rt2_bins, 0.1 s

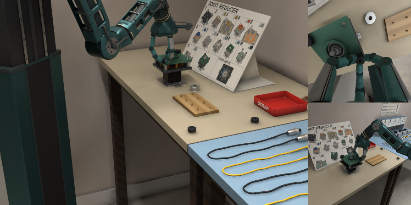R 161 426 964, 0 0 -100, -3 -100 0, 18, tips 0 -17 152, 16 9 152, -14 8 151. Base. Camera 952 -1066 1477, -46 81 -38, 88 48 -3

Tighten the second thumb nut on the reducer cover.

0 128 128 128 128 128 128 250 128 120 133 138 134 136 118 133 136 128 128 128
